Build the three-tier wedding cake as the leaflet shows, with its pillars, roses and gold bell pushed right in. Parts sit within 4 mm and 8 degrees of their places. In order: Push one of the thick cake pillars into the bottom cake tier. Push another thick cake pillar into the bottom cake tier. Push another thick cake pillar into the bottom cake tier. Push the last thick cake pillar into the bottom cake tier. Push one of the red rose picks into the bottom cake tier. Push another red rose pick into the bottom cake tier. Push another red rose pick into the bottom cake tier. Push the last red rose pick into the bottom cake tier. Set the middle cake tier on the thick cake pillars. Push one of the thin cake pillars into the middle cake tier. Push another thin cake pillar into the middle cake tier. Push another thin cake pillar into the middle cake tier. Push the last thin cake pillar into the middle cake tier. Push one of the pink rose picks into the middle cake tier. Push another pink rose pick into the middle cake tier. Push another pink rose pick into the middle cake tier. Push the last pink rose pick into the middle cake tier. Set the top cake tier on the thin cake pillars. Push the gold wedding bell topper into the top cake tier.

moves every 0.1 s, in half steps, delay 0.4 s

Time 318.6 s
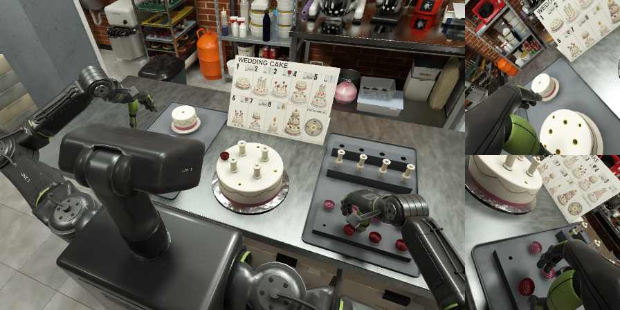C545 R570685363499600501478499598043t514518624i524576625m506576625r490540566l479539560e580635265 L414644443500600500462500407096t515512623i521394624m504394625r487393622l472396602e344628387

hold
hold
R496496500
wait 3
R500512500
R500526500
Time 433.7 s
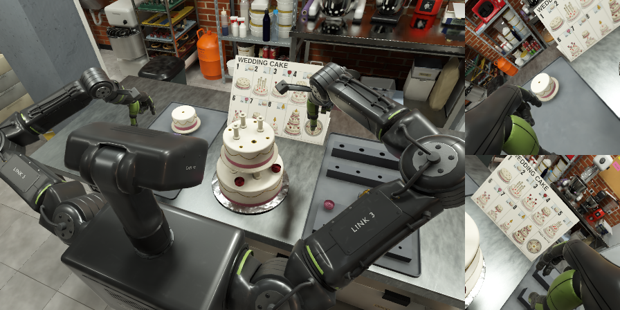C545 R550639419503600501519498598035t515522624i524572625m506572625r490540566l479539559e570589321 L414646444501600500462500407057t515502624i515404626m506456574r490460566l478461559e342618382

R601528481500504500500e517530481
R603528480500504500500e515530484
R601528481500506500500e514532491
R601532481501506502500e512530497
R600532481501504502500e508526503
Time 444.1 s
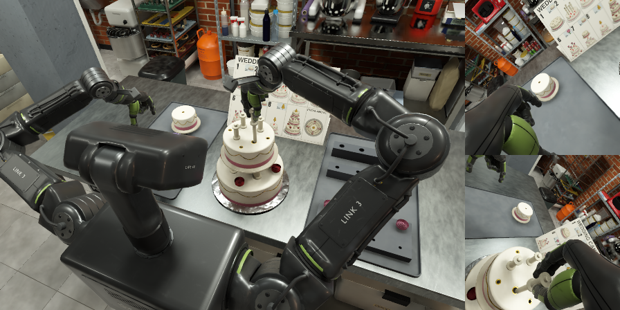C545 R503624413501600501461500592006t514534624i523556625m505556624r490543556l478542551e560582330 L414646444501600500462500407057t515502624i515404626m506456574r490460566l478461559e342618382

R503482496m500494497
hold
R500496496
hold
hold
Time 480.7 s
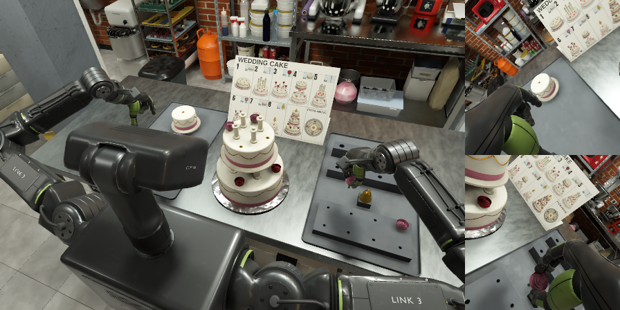C545 R569663386500600500496500600023t516527624i524566625m507565625r490543556l478542551e587622286 L414646444500600500462500407057t515502624i515404626m506456574r490460566l478461559e342618382

R413448541501526502500
R413446541501526502500e449426584
R413448541501524502500e439426582
R411450542500522500500e432434581
R413456541500520500500e428446576
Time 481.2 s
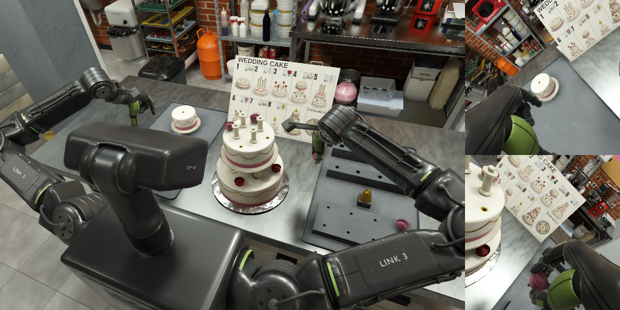C545 R548650397500600500519500598023t516527624i524566625m507565625r490543556l478542551e583606307 L414646444500600500462500407057t515502624i515404626m506456574r490460566l478461559e342618382

R421464538501518502500e430458567
R442480527503512501500
R464496517502506499500
R486502507
hold
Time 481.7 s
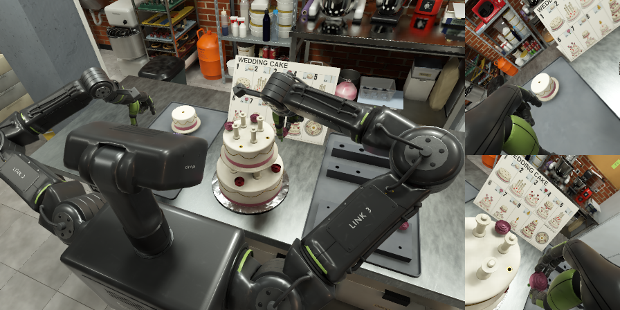C545 R522636410500600500541500591023t516527624i524566625m507565625r490543556l478542551e566588329 L414646444501600500462500407057t515502624i515404626m506456574r490460566l478461559e342618382

R503498496501500502500
hold
hold
hold
R503498496
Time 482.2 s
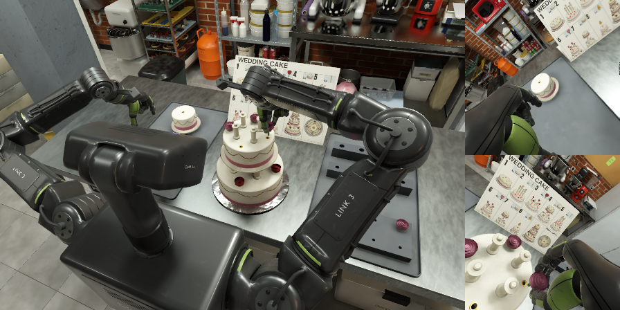C545 R515635414500600500545500589023t516527624i524566625m507565625r490543556l478542551e558584336 L414646444501600500462500407057t515502624i515404626m506456574r490460566l478461559e342618382

hold
hold
hold
hold
R501500497
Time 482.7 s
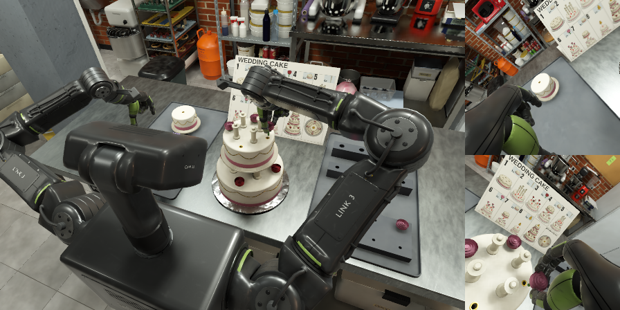C545 R515635414500600500545500589023t516527624i524566625m507565625r490543556l478542551e558584336 L414646444501600500462500407057t515502624i515404626m506456574r490460566l478461559e342618382

R502504499498502501500
R501506502
R502506504499500503500
R502508504498500505500
R501508502
R500508500
R502508499
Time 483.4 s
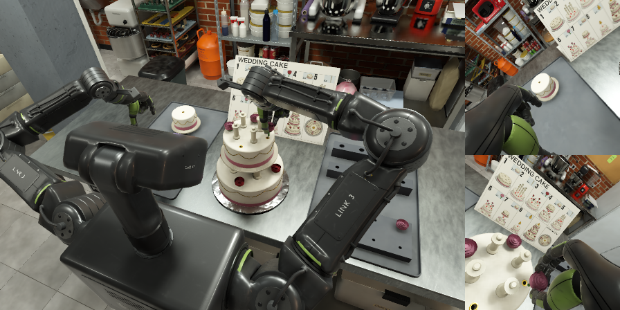C545 R515636414499600499546501589023t516527624i524566625m507565625r490543556l478542551e558585337 L414646444501600500462500407057t515502624i515404626m506456574r490460566l478461559e342618382

R501508497
R501508497
R503510496
R503510496i499494499m499495499
R501508497
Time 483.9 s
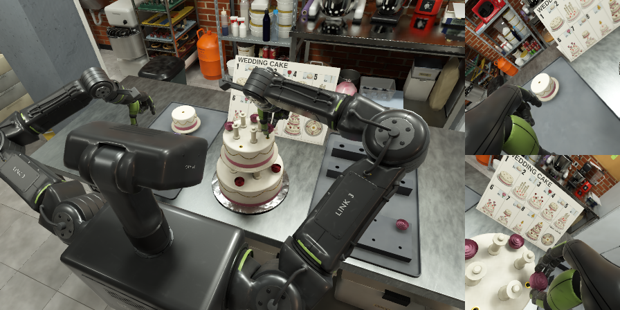C545 R515639416497600498546503589023t516527624i524566625m507565625r490543556l478542551e558586338 L414646444501600500462500407057t515502624i515404626m506456574r490460566l478461559e342618382

R501508497
R500508496
R500508496
R501508497
R503508496
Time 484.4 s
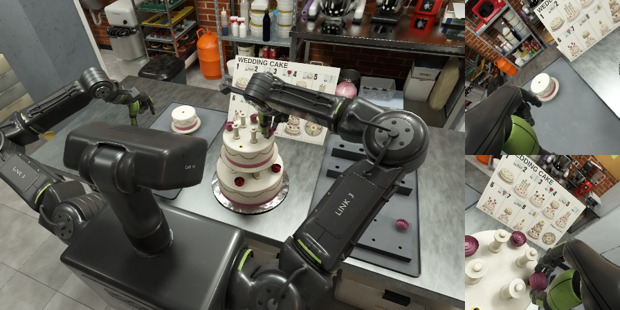C545 R515642416497600498546503589023t516527624i524566626m506566626r490543556l478542551e559587339 L414646444501600500462500407057t515502624i515404626m506456574r490460566l478461559e342618382

R503506496
hold
hold
hold
hold
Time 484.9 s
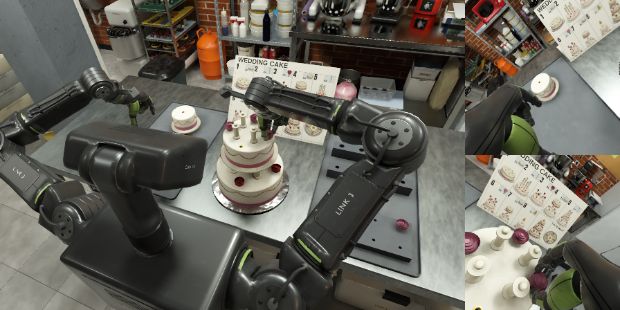C545 R515644416497600499546503589023t516527624i524566626m506566626r490543556l478542551e559588339 L414646444501600500462500407057t515502624i515404626m506456574r490460566l478461559e342618382

R501498497t500506499i499497499m500497499
R501496497t499500500i500499500m500499500
Rt500498500i500502500m500502500
Rt500496500i500504500m500505500
Rt500492500i500509500m500510500r500499502l500499501
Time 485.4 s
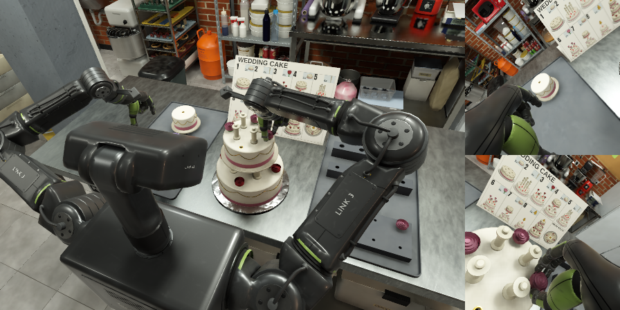C545 R515645415497600499546503589023t516527624i524566626m506566626r490543556l478542551e560589339 L414646444501600500462500407057t515502624i515404626m506456574r490460566l478461559e342618382

Rr500496503l501497503
Rt500496500i500504500m500504500r500499505l500499504
Rm500500499r500499504l500499503
R501494497t500499500i500501500m500501499r500501505l500501504
R502476495l501499504e495488494
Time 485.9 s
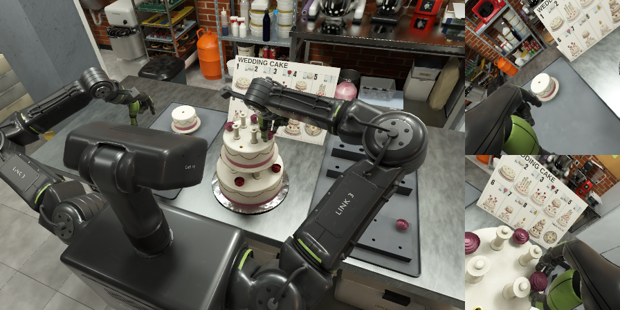C545 R515645416497600498546503589030t515524624i524569626m506569626r490543556l478542551e559588339 L414646444501600500462500407057t515502624i515404626m506456574r490460566l478461559e342618382

R509462491r500500503l501499504e498484486
R540470477e523496465
R574490460r500499501e549514446
R591510450r500499501e561528433
R595524448e560536431
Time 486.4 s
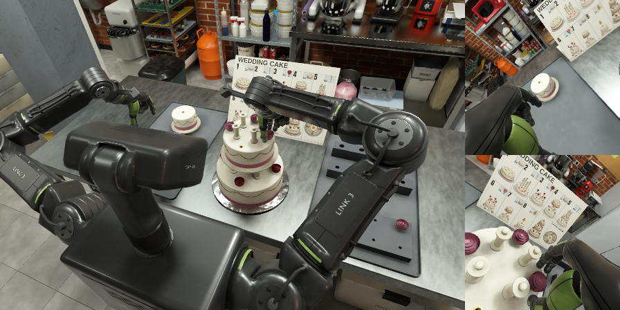C545 R515643415497600498546503589043t515518625i524576626m506576625r490541563l478540557e559587339 L414646444501600500462500407057t515502624i515404626m506456574r490460566l478461559e342618382

R594532451r500500501e555542430
R590534453499500498500e549546430
R588536452e545550428
R590536451e540552426
R590536451501500497500e533554425
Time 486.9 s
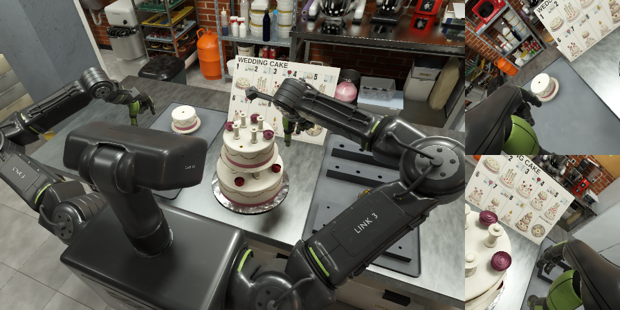C545 R533642406497600499546503589044t515517625i524576626m506577625r490540566l479539560e571592324 L414646444501600500462500407057t515502624i515404626m506456574r490460566l478461559e342618382

R591538450e527560425
R589536453e519558429
R590536453e512554428
R590536453
R588536452
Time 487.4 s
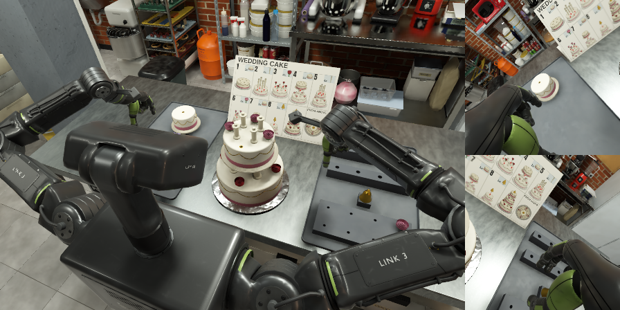C545 R557652394498600499546502589044t515517625i524576626m506577625r490540566l479539560e583605303 L414646444501600500462500407057t515502624i515404626m506456574r490460566l478461559e342618382

R588540452499500498500
R586542452
R585548455501500497500
R580552458
R571558459
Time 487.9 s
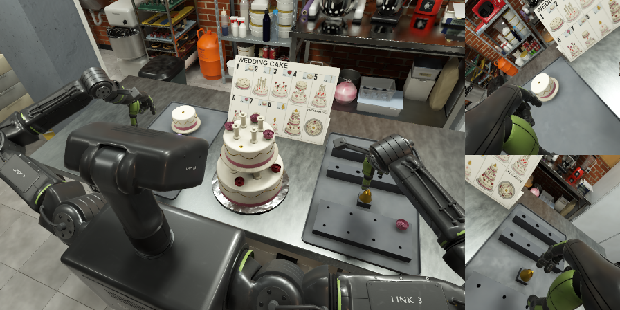C545 R579661382498600499546502589044t515517625i524576626m506577625r490540566l479539560e586621284 L414646444501600500462500407057t515502624i515404626m506456574r490460566l478461559e342618382

R557558466
R536552478
R517538490
R505520496
hold
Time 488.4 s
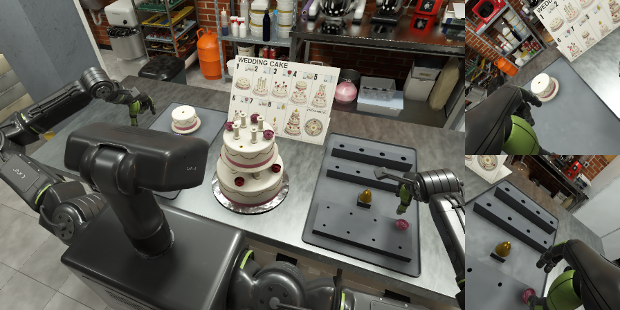C545 R604677370499600500546501589044t515517625i524576626m506577625r490540566l479539560e584632273 L415646444501600500462500407057t515502624i515404626m506456574r490460566l478461559e342618382

hold
R499496498
R499498498
R497510499
R495524498
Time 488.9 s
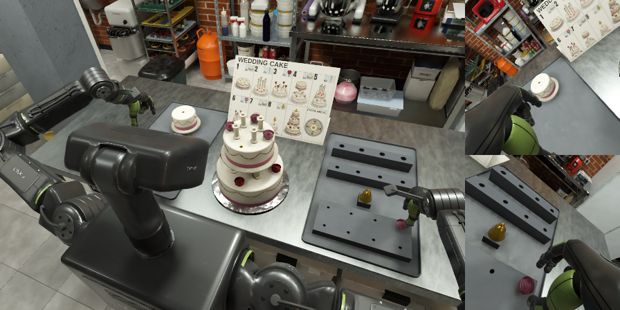C545 R609686367500600500546501589044t515517625i524576626m506577625r490540566l479539560e583633271 L415646444500600500462500407057t515502624i515404626m506456574r490460566l478461559e342618382

R495536498502498499500
R495542498t500506500i500493500m500494500
R497534499t500512500i500487500m500488500
R499524498t500512500i499488500m500488500
R499512498t500505500m500495500
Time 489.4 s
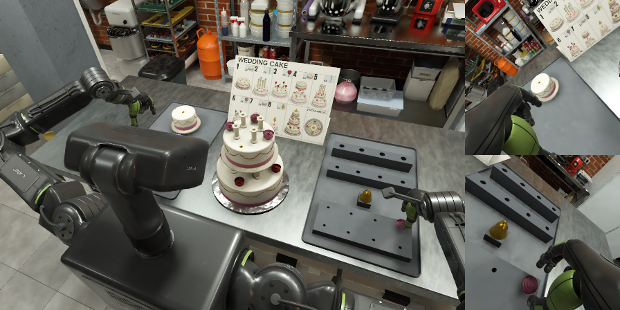C545 R609689367500600500546500589044t515517625i524576626m506577625r490540566l479539560e583634271 L414646444500600500462500407057t515502624i515404626m506456574r490460566l478461559e342618382

Rt500502499i499498499m500500499
Rt500508497i499496498m500498498r500500498l500501499
Rt501513496i499494498m500495498r500500497l501500497
Rt501513497r500500497l501500497
R497498499i499493498m500494498r500500497l501500497
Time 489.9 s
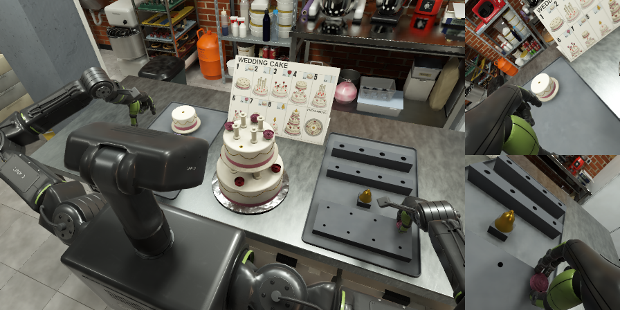C545 R609696367500600500545500589026t515525625i524565626m506567626r490540566l479539560e584634271 L414646444500600500462500407057t515502624i515404626m506456574r490460566l478461559e342618382

Rr500500497
Rr500500497l500500498
Rr500500497l500500498
hold
Rr500501497l500501498
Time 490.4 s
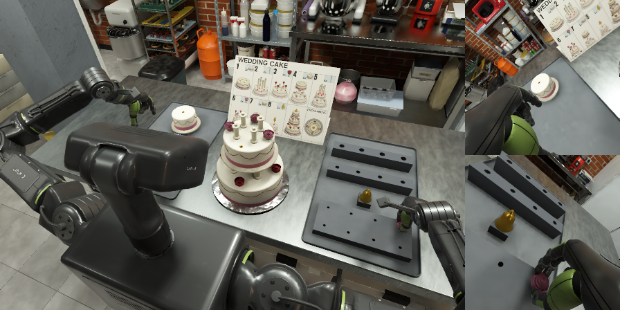C545 R609697367500600500545500589023t515527624i523565625m506567625r490540562l479539556e584634271 L414646444500600500462500407057t515502624i515404626m506456574r490460566l478461559e342618382

hold
hold
Rr499501499l500501499
R498498501
hold
Rr500501499l500501499
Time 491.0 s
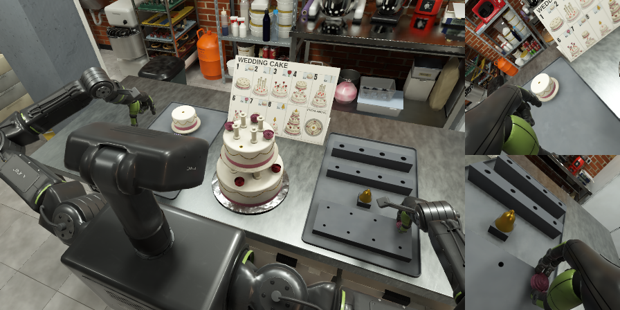C545 R609697367500600500545500589023t515527624i523565625m506567625r491541557l479540552e584634271 L414646444500600500462500407057t515502624i515404626m506456574r490460566l478461559e342618382

hold
R498486496
R498468496
R492446502
R482426504
R465418510
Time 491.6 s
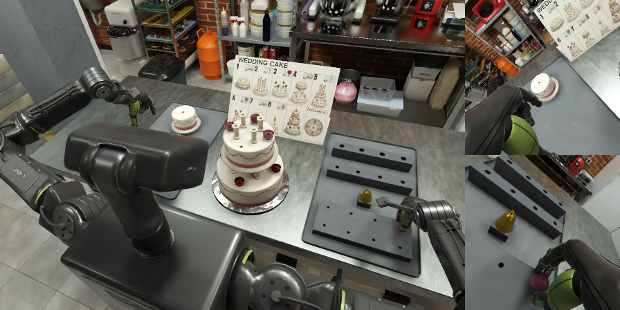C545 R609697367500600500545500589023t515527624i523565625m506567625r490542556l478542551e584634272 L414646444500600500462500407057t515502624i515404626m506456574r490460566l478461559e342618382

R444420518
R429428523
R422434526500498500500
R418440528
R414442528500498500500
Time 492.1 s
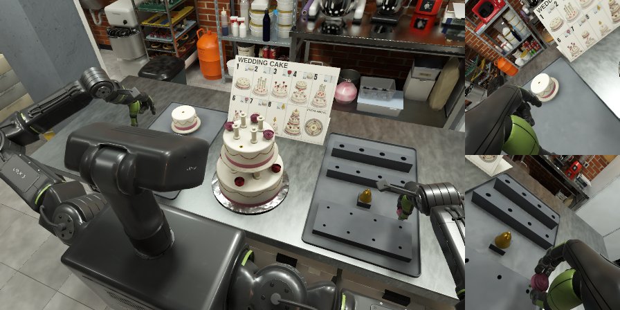C545 R603680369500600501545499589023t515527624i523565625m506567625r490542556l478542551e583633271 L415646444500600500462500407057t515502624i515404626m506456574r490460566l478461559e342618382

R414448528
R412450529500498500500
R410450530e503450558
R409450528498498501500e500444560
R409450528498496501500e493440565
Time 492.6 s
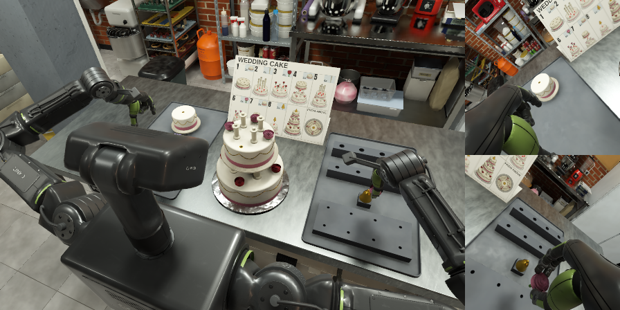C545 R582663376501600501544499590023t515527624i523565625m506567625r490542556l478542551e586628278 L414646444500600500462500407057t515502624i515404626m506456574r490460566l478461559e342618382

R412452529
R412450529501498502500
R411452527501498502500
R412452529e468438568
R412452529500498500500e461438567
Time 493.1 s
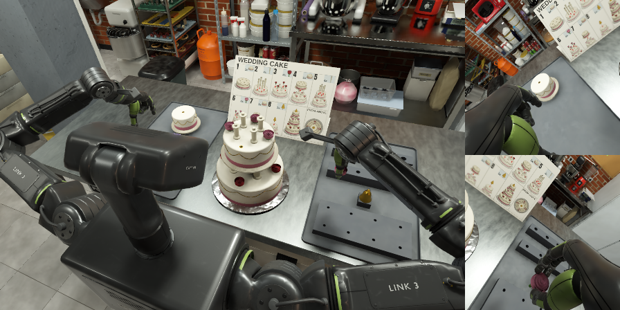C545 R560652384501600500542500591023t515527624i523565625m506567625r490542556l478542551e586614294 L414646444500600500462500407057t515502624i515404626m506456574r490460566l478461559e342618382

R411452527e456442565
R413452526501498502500i500494499r500501500e450446563
R412454529e445448562
R412458529500498500500
R409466528500498500500
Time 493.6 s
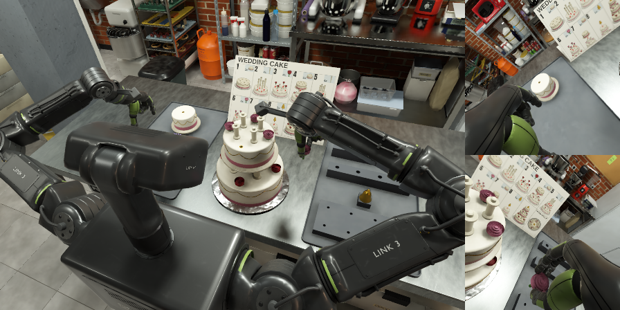C545 R533638393500600500541500591023t515527624i523565625m506567625r490542556l478542551e578598313 L414646444500600500462500407057t515502624i515404626m506456574r490460566l478461559e342618382

R407474529
R411496527503498501500
R424524523e444488549
R450540515501498502500e463498538
R478540506
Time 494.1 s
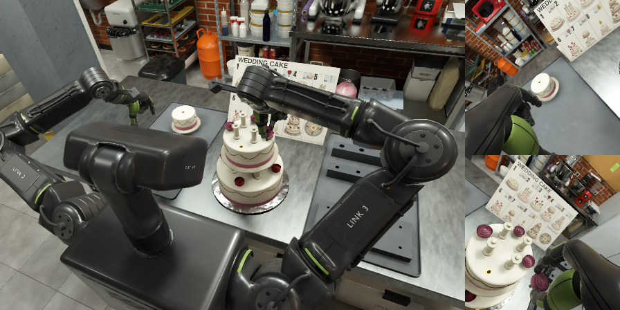C545 R509627401500600500539500592023t515527624i524565626m506567625r490543556l478542551e562585330 L414646444501600500462500407057t515502624i515404626m506456574r490460566l478461559e342618382

R496528500
R501512497
R500502496
R500498496
hold
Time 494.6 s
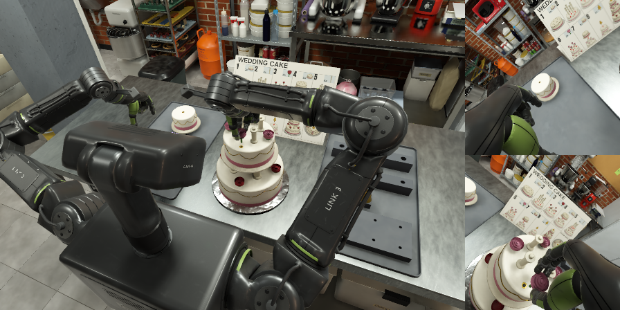C545 R494635406500600500539500592023t515527624i524565626m506567625r490543556l478542551e550582342 L414646444501600500462500407057t515502624i515404626m506456574r490460566l478461559e342617382

hold
hold
R507498497
hold
hold
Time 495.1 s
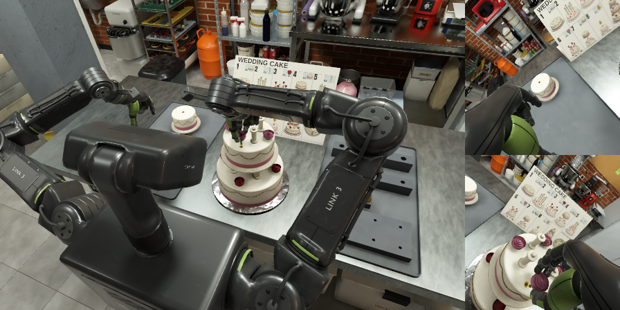C545 R494636406500600500538500592023t515527624i524565626m506567625r490543556l478542551e551583343 L414646444501600500462500407057t515502624i515404626m506456574r490460566l478461559e342618382

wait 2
R501502497
R500504500499500503500
R501506502498500505500
R502506504498500505500
R503508501500500504500
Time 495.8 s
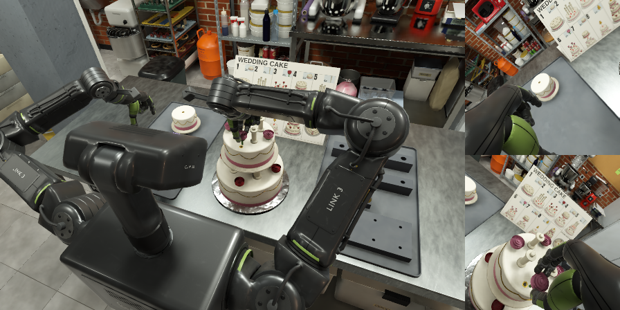C545 R494636406500600500538500592023t515527624i524565626m506567625r490543556l478542551e551583342 L414646444501600500462500407057t515502624i515404626m506456574r490460566l478461559e342618382

R502508499
R501508497
R501508497
R501508497
R501508497
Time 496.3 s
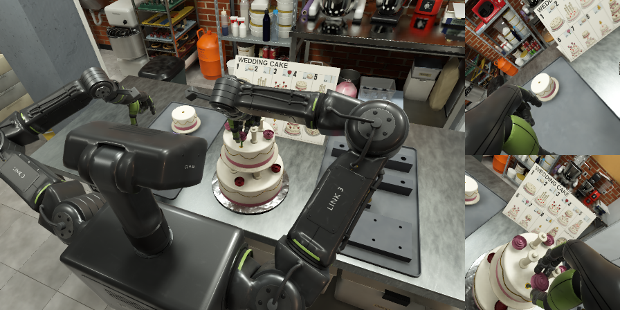C545 R494638407496600499538502592023t515527624i524565626m506567625r490543556l478542551e552585343 L414646444501600500462500407057t515502624i515404626m506456574r490460566l478461559e342618382

R501508497
R503508496
R503508496
R501510497
R501510497
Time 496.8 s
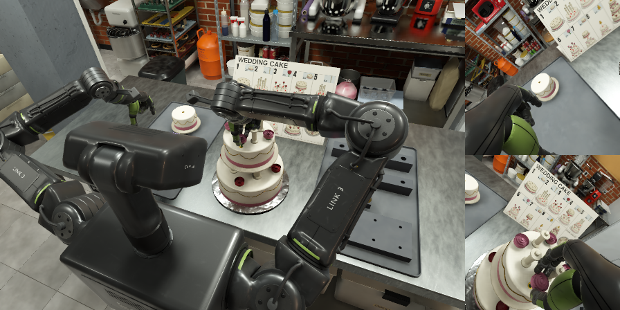C545 R494640408496600499538502592023t515527624i524565626m506567625r490543556l478542551e552586344 L414646444501600500462500407057t515502624i515404626m506456574r490460566l478461559e342618382

R503508496
R503508496
R501508497
hold
R503496496
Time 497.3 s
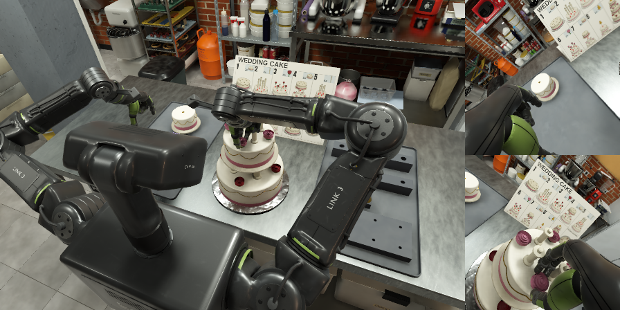C545 R494643408496600499538502592023t515527624i524565626m506567625r490543556l478542551e553587345 L414646444501600500462500407057t515502624i515404626m506456574r490460566l478461559e342618382

hold
R501496497
hold
hold
hold
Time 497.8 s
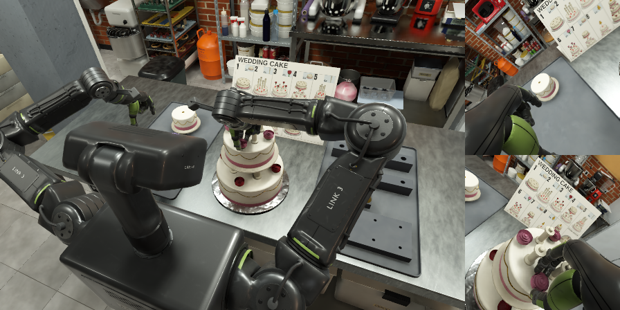C545 R494645408496600499538502592023t515527624i524565626m506567625r490543556l478542551e553588345 L414646444501600500462500407057t515502624i515404626m506456574r490460566l478461559e342618382

R501496497t501507498i499496499m500497499
Rt500501500i500499500m500499500
R501496497t500498500i500502500m500502500
Rt500497500i500504500m500504500
Rt500493500i500511500m500508500r500499501l500499501
Rt500493500r500499502
Rt500496500i500505499m500503500r500498506l501498505
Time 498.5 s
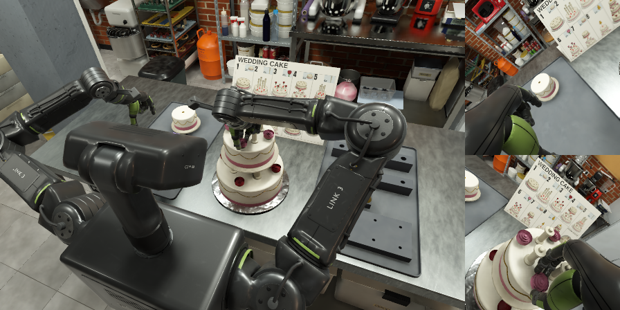C545 R494644408496600499538502592024t515527624i524565626m506567625r490543556l478542551e553587345 L414646444501600500462500407057t515502624i515404626m506456574r490460566l478461559e342618382

Rr500499504l501499503
R500498496r500497504l501499505
Rr500498504l500499504
Rr500499504l500499504
Rl500500502
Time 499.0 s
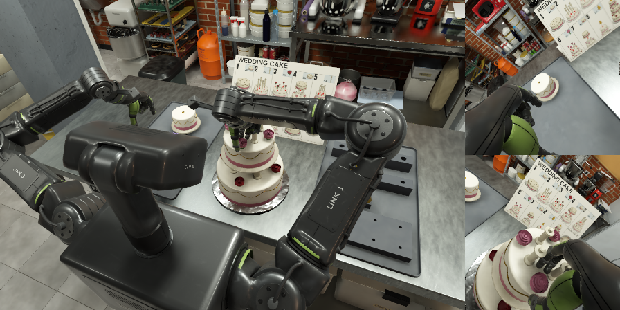C545 R494644408496600499538502592041t515519624i524575626m506575625r490541559l478540553e553587345 L414646444501600500462500407057t515502624i515404626m506456574r490460566l478461559e342618382

Rr500501503
Rr500502503
Rr499502503
Rr499502502
hold
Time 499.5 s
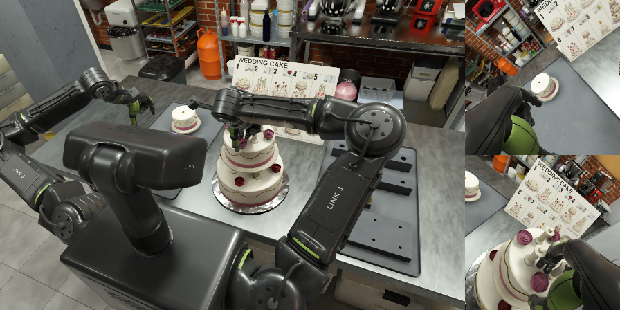C545 R494644407496600499538502592041t515519624i524575625m506575625r490539565l478539559e553587345 L414646444501600500462500407057t515502624i515404626m506456574r490460566l478461559e342618382

hold
Rr500501500
hold
R502492499 L504498500t500490500i500509500
R501472497 L510502506499498498500t500488500i500511500
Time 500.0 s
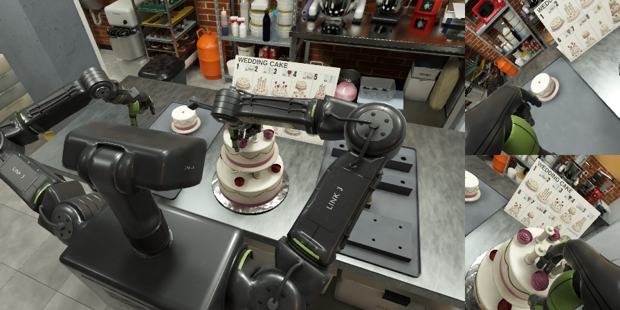C545 R494644407496600500539502592041t515519624i524575625m506575625r490540567l478539559e553587345 L414646444501600500462500407057t515502624i515404626m506456574r490460566l478461559e342618382

R501452497499500503500t500491500i499509500m500509500 L517510516500496496500i500510500
R503438496r500499499 L524518528501496493500t500491500i500508500m500500499
R501434511501502502500 L531522538500494491500t500499500i500501500m499500500
R496438542506506504500 L537526545501490488500t501490499i501510499m500500499r500500499l500500499
R490458571508510507500e462494527 L538528546501488484500t500502500i500498500m500500501r499500500l501500500
